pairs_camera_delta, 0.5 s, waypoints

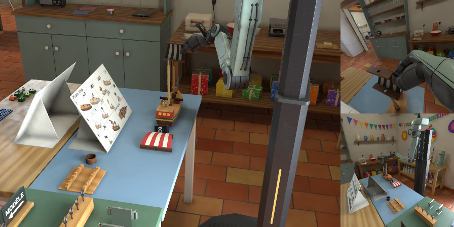R 66 -328 2063, -73 56 38, 8 -48 87, 0, tips 21 48 147, 28 64 146, 10 61 144, -13 49 79. Base. Camera 963, 1 -89 -45

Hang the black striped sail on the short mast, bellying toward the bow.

position x=-1 y=+78 z=+41 rotation rx=+6.4 ry=+0.0 rz=-3.4 thumb thumb_x=+0 thumb_y=+24 thumb_z=-10 index index_x=-1 index_y=-9 index_z=-4 middle middle_x=-3 middle_y=-11 middle_z=-7 ring ring_x=+0 ring_y=+0 ring_z=+0 | base forward=+0 left=+0 turn_left=+0.0
